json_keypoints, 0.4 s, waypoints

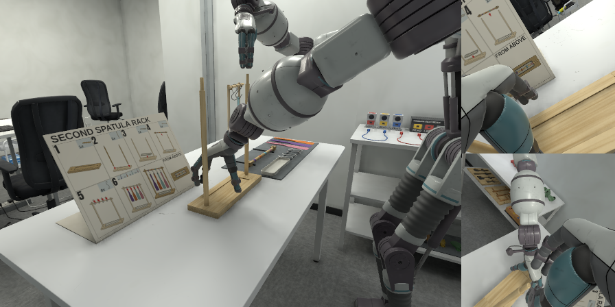R 636 135 441, 0 0 -100, -13 99 0, 34, tips 21 31 153, 33 85 154, 9 85 155. L 687 324 59, 0 -2 -100, -98 21 0, 119, tips 21 14 152, 30 -127 154, 6 -131 155. Base. Camera 420 1089 420, 27 -91 -30, -96 -28 -1
{"right": {"points": [636.0, 135.0, 561.0, 639.4, 108.0, 441.1, 632.7, 161.2, 440.9], "thumb": [21.0, 31.3, 153.3], "index": [33.2, 85.2, 154.3], "middle": [9.0, 85.4, 154.6]}, "left": {"points": [687.5, 326.7, 178.7, 619.2, 338.8, 58.6, 755.2, 310.0, 58.9], "thumb": [21.2, 13.9, 151.7], "index": [29.9, -127.4, 154.3], "middle": [5.9, -130.7, 154.5]}, "base": [0.0, 0.0, 0.000]}

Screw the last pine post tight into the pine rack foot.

{"right": {"points": [633.7, 129.3, 485.2, 636.8, 103.4, 365.0, 630.1, 156.5, 365.3], "thumb": [21.1, 31.7, 153.0], "index": [33.2, 84.6, 154.3], "middle": [9.0, 84.9, 154.8]}, "left": {"points": [681.8, 329.9, 138.0, 613.2, 344.9, 18.4, 748.7, 313.8, 17.6], "thumb": [21.2, 13.3, 152.2], "index": [29.8, -129.3, 153.8], "middle": [6.0, -130.3, 154.9]}, "base": [0.0, -0.2, 0.000]}
